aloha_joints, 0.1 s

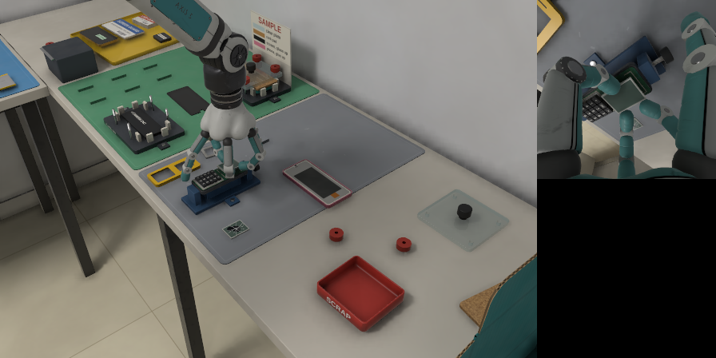R joints -36 55 83 0 44 102, 548 357 56, -3 -2 -100, 41 -91 1, 33, tips 0 -25 134, 89 -29 145, 14 19 133, -14 19 132, -90 -29 145. Torso joints 746. Camera 464 -505 706, 14 77 -62, 98 -21 -3
[-0.631, 0.955, 1.450, -0.003, 0.770, 1.777, 0.21, 0.000, -0.025, 0.134, 0.089, -0.029, 0.145, 0.014, 0.019, 0.133, -0.014, 0.019, 0.132, -0.090, -0.029, 0.145, 0.746]

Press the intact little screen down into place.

[-0.632, 0.967, 1.444, -0.007, 0.770, 1.780, 0.11, 0.000, -0.016, 0.128, 0.089, -0.029, 0.145, 0.016, 0.012, 0.130, -0.015, 0.012, 0.129, -0.089, -0.029, 0.145, 0.746]
